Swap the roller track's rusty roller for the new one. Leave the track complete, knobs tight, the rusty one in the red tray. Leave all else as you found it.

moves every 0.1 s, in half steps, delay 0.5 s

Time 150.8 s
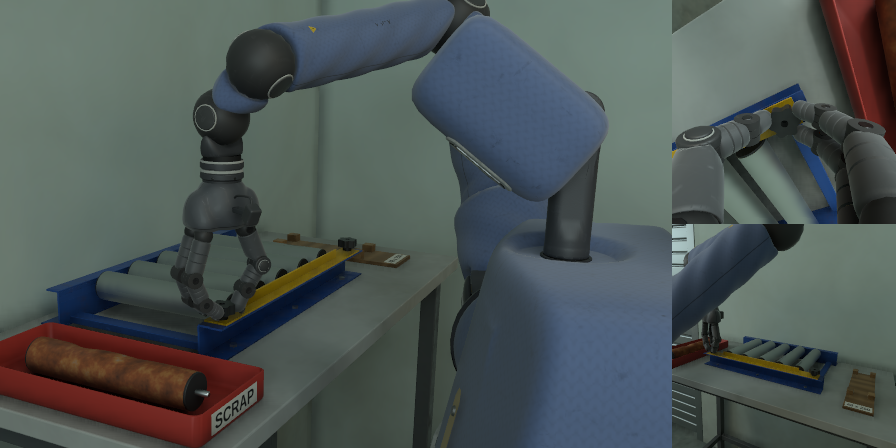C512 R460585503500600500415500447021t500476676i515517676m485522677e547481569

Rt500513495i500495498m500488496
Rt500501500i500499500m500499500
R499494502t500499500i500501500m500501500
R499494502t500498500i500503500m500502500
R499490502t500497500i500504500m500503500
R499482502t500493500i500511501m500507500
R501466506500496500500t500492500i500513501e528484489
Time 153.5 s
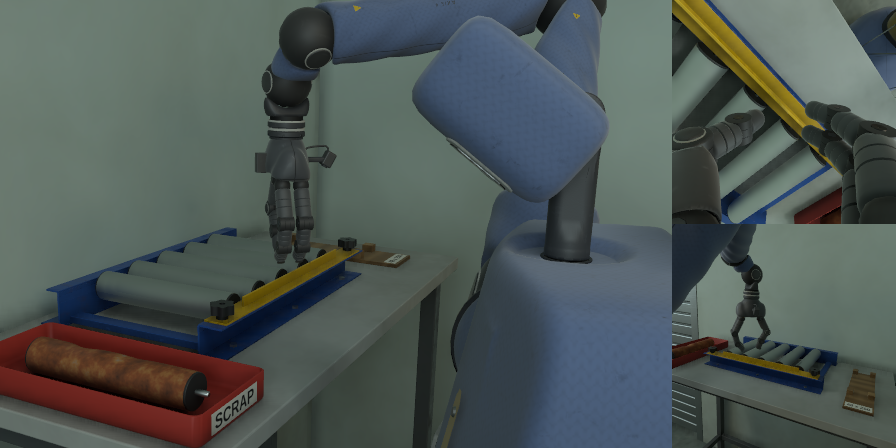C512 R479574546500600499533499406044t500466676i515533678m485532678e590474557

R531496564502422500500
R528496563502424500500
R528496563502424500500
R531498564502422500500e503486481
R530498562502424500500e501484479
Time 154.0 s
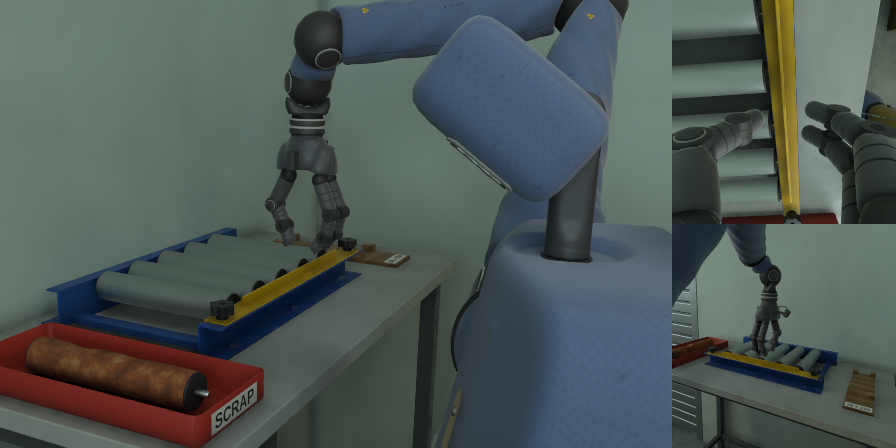C512 R486574564500600499585500448044t500466676i515533678m485532678e597474555

R528496563502422500500
R531498564502422500500
R531498564502422500500
R530496562502424500500
R527496559502426500500
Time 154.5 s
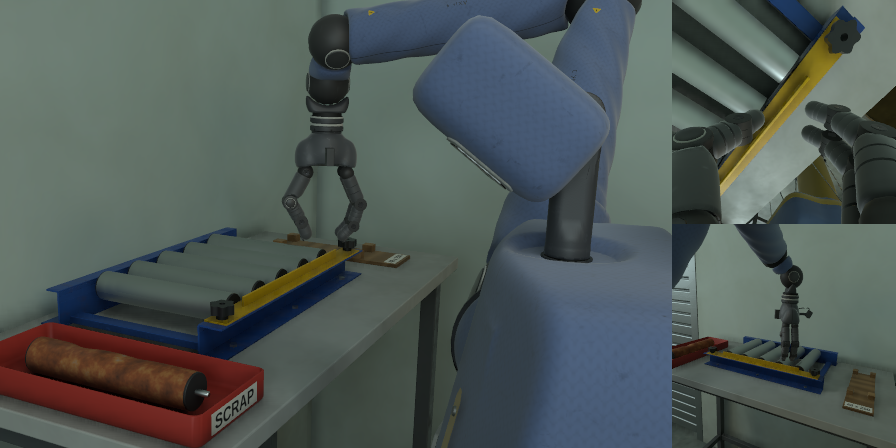C512 R494575582500600499599501517044t500466676i515533678m485532678e601472550

R521498544502446500500e496506509
R513498528502466501500e509522527
R507498513500482502500e508520523
Re499508511
hold
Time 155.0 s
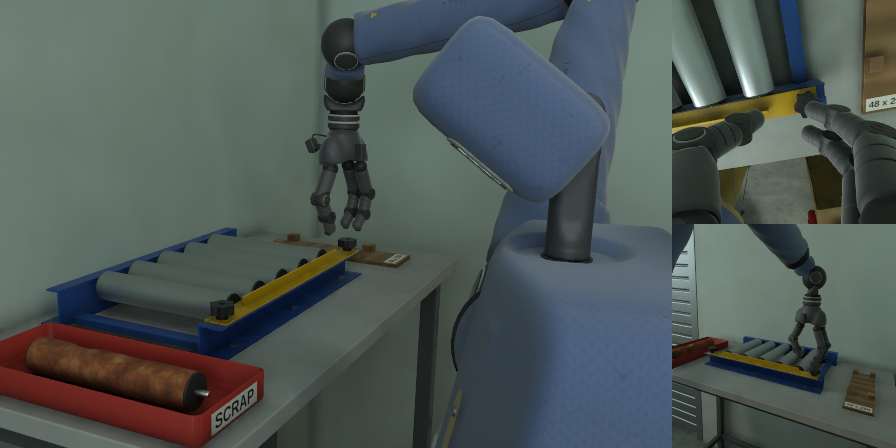C512 R503575601500600499557501582044t500466676i515533678m485532678e599467545

hold
R501502498502498500500
R502508500500496500500
R502516500500492500500
R501524498500490500500e508528531
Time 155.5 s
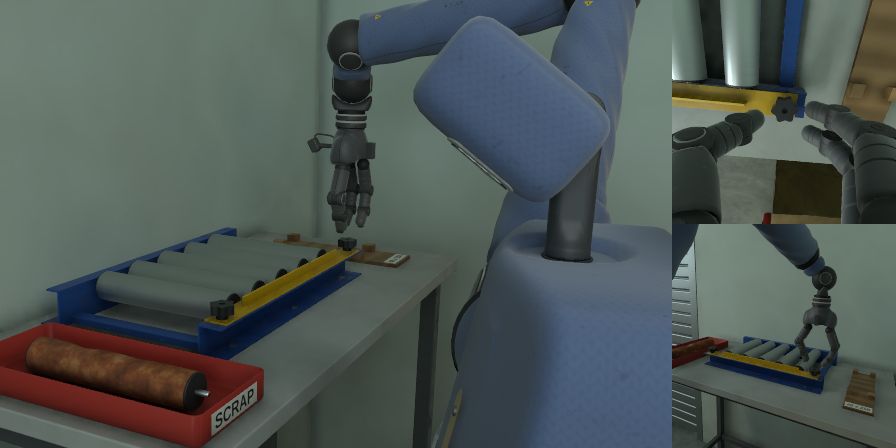C512 R505575607499600499537501593044t500466676i515533678m485532678e599469547

R501526498500490500500e515540542
R501522498500492500500e514538538
R501516498e506526525
R501512496
R503508497
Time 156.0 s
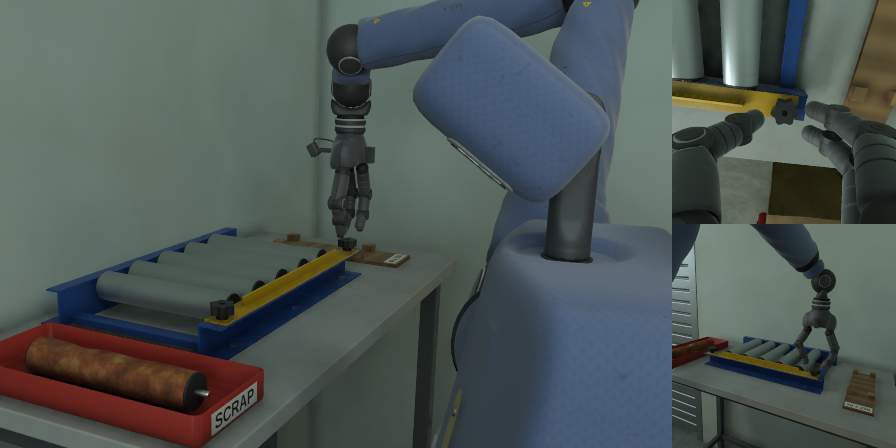C512 R505578607500600500533500594044t500466676i515533678m485532678e599469548

R503506497
hold
hold
hold
Rt500508500i500492500m500492500
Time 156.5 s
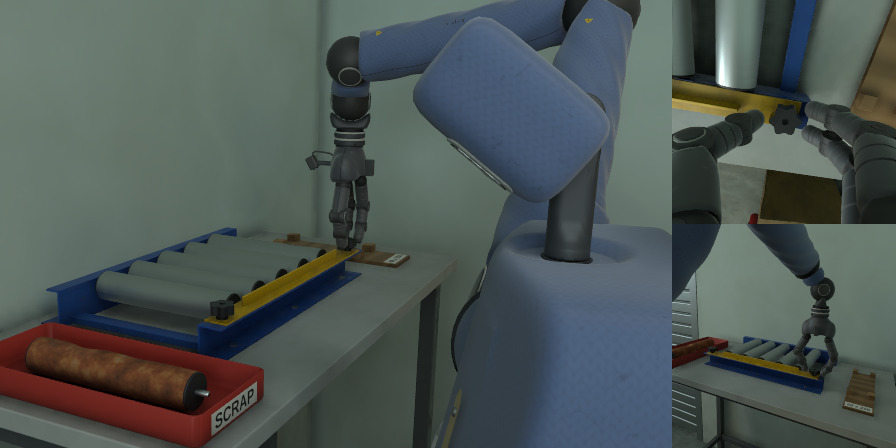C512 R505584607500600499529501596044t500466676i515533678m485532678e602476554

R501496498500502500500t500512500i500489500m500489500
R501496498500504500500t500512500i500489500m500489500
R501496498500504500500t500501500i500500499m500500499
R502498500500508500500t500508496i500497498m500497498
R502498500502516500500t500518492i500490496m500489496
R500496500502548501500t500524489i500485494m500484494
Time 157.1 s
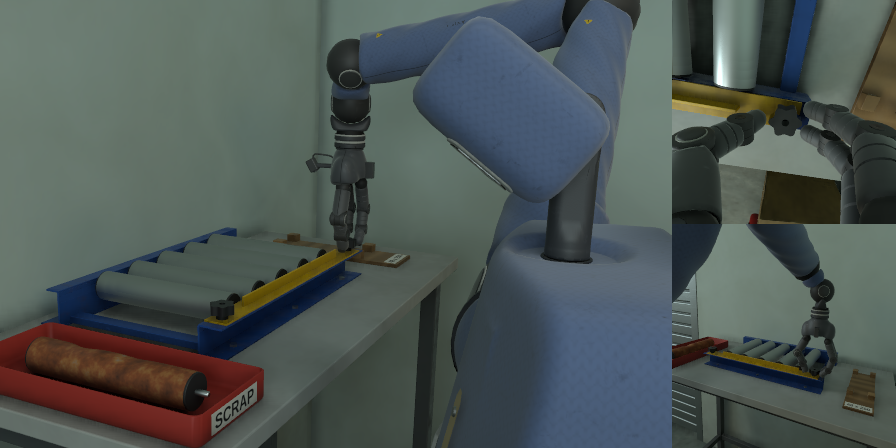C512 R505584607500600499529500596040t500468676i515531678m485531678e602477555

R500496500502582501500i500487495m500486495
R502496501500598502500t500525490i500484495m500483495
R502494501500600500500
R502494500500598500500
R502496500500596500500
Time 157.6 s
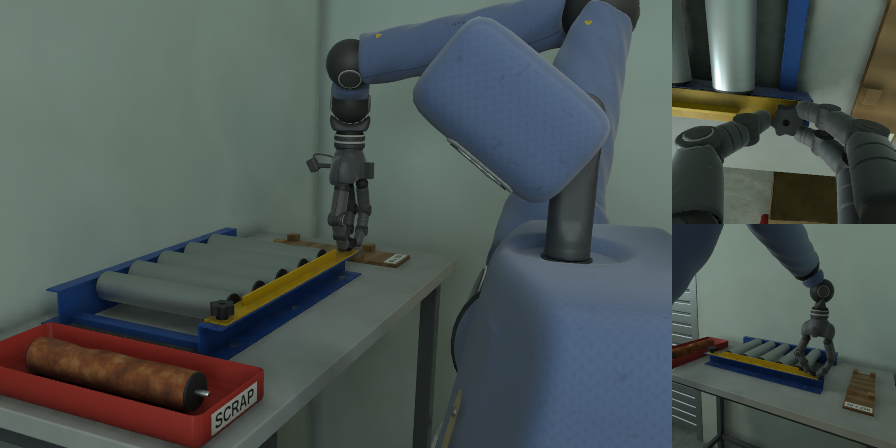C512 R505585606500600500540500592024t500475676i515522676m485522677e602477555

R504496499502596500500
R503496497502596500500
R503496497500594500500e501504504
R503496497500594502500e497492495
R503496495502594500500
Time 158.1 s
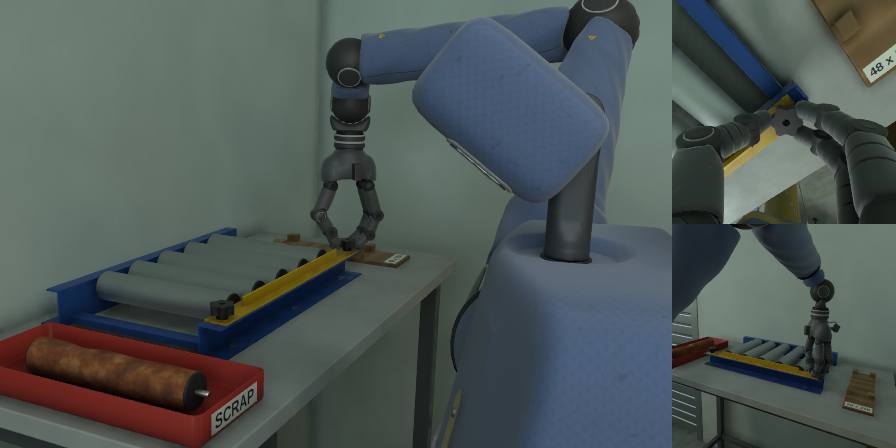C512 R505585607500600499596500528023t500475676i515521677m485521677e605484561

R503496495502596500500
R503496495500594500500e499500502
R503496495500590502500e496488493
R502496493500594500500
R502496493500596500500
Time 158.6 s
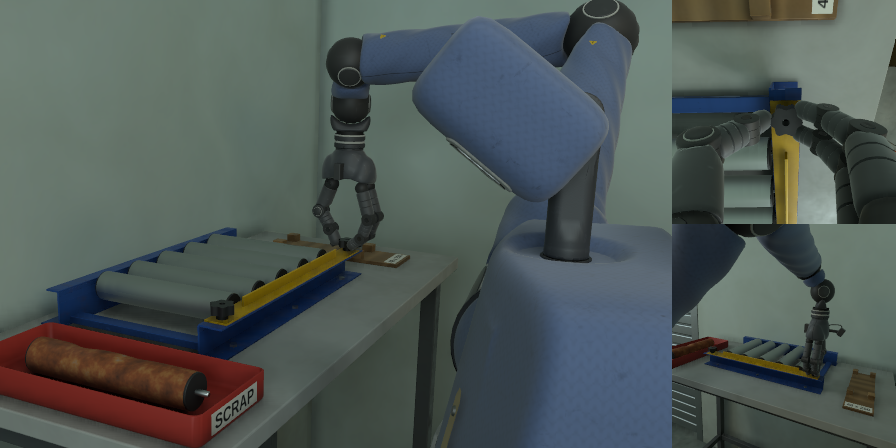C512 R505585607500600500588500452023t500475676i515520677m485521677e606486562

R500496494500594500500e496498499
R500496494502592500500e494486491
R500496494502590500500
R500496494500590502500
R499496494500590502500e499502502
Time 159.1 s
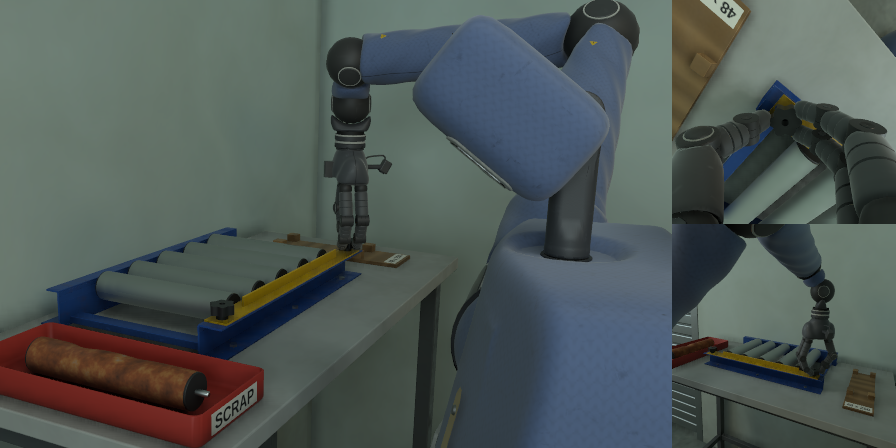C512 R505585607500600500512500401023t500475676i515520677m485520677e606486563

R499496494500592500500e489484490
R499496494500596500500
R499496494500596502500
R499496496500594502500e497502503
R497496497500592500500e487484491
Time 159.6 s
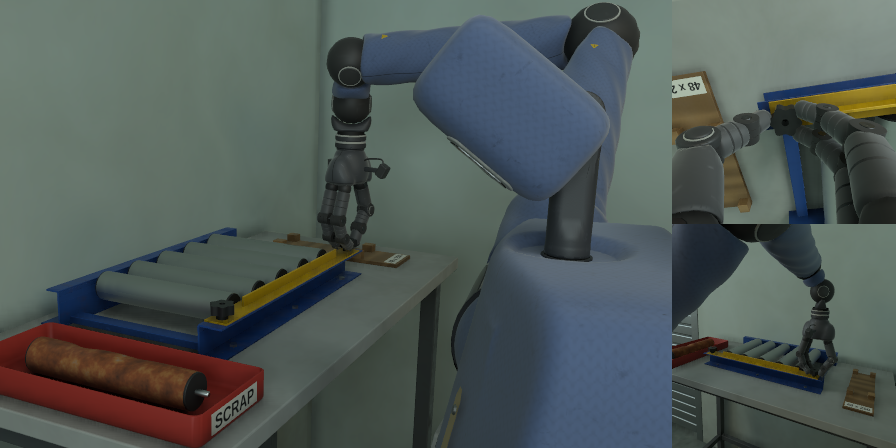C512 R506585607500600500434500425023t500475676i515520677m485520677e607487564

R497496495500594500500
R497496497500594502500
R498496499500594502500e499514513
R498496499500592500500e490486494
R498496499500592500500e493492498
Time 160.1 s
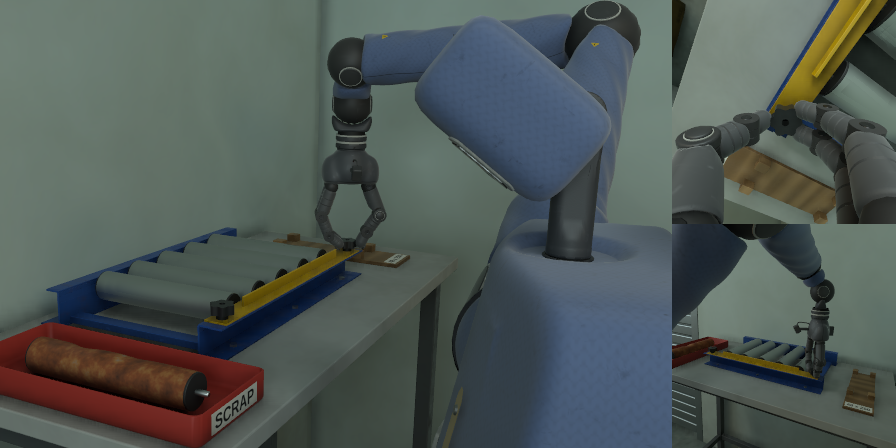C512 R506585607500600500400500501023t500475676i515520677m485520677e606487563

R498496499500594502500
R498496499500594502500
R498496499500568500500
R498496499500530500500
hold
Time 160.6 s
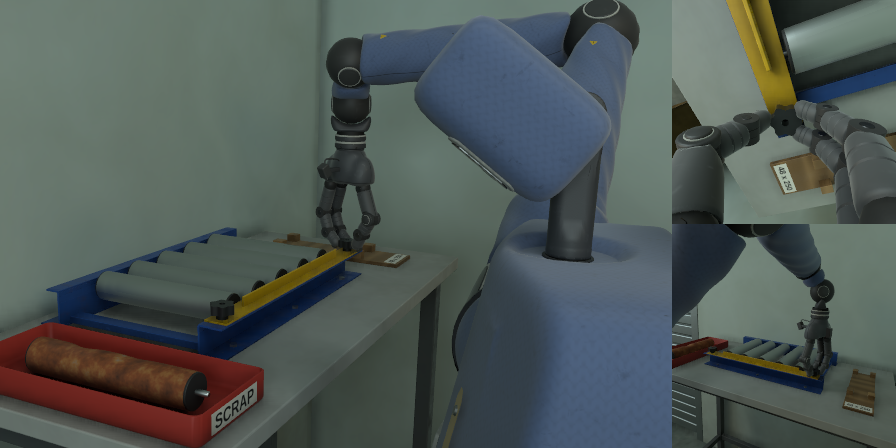C512 R506585607501600500435501576023t500475676i515520677m485520677e606486563

hold
Rt500517494i500491497m500490496e494488493
R500496500500498500500t500504499i500498499m500497499e492478485
Rt500499500i500501500m500501500e490478484
R500496500500496500500t500498500i500502500m500502500e492482485
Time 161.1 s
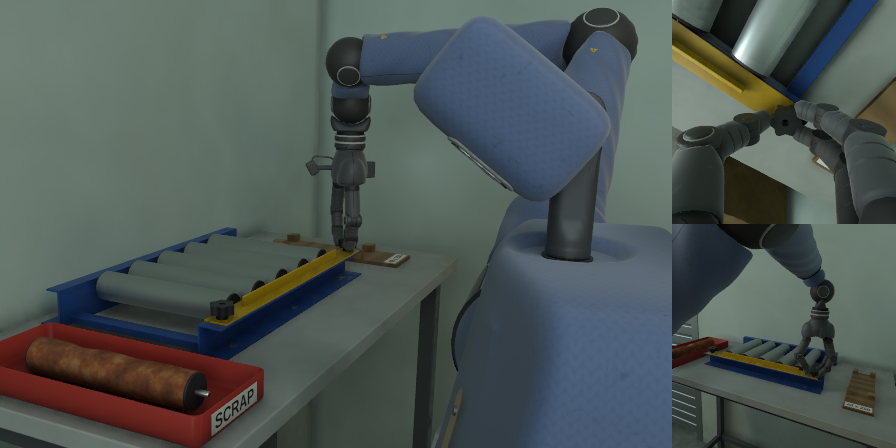C512 R505585607500600499486501599023t500475676i515520677m485520677e607489565

R500498498500492502500t500497500i500503500m500504500e496488491
R500498498500482502500t500496499i500506500m500507500e500496498
R501496498500452500500t500493500i500509501m500509501
R503496497500420500500t500495500
R501496496500406500500t500498500i500505501
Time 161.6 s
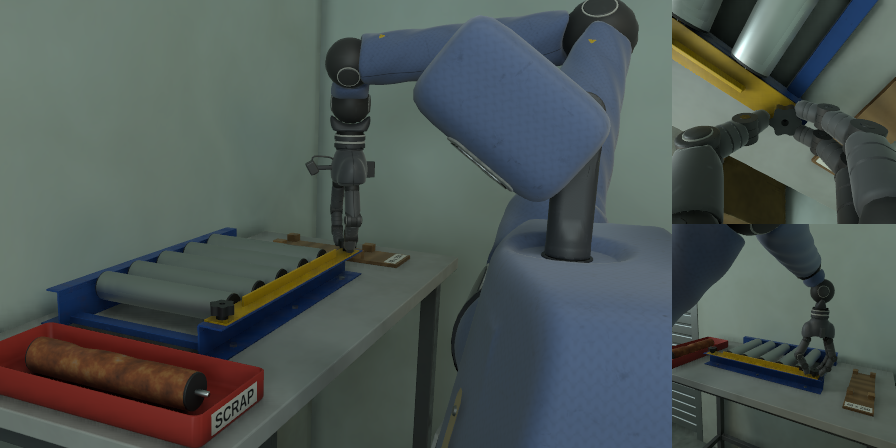C512 R505585607501600499486501599026t500473677i515521677m485521677e605485562

R501496498500408500500m500502500
R501496498500410500500i500502500e494492493
R501496498500404500500
R501498498500400500500
R501496498500400500500
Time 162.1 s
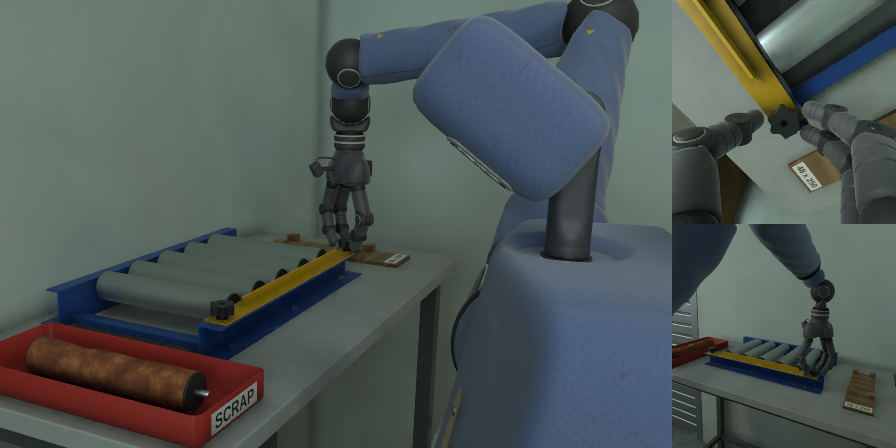C512 R505585607500600499452501588042t500466677i515530678m485530678e604481559

R501496498500400500500e485476481
R501496498500400500500
R501496498500400500500
R501498498498400500500e482476478
R501498498498400500500
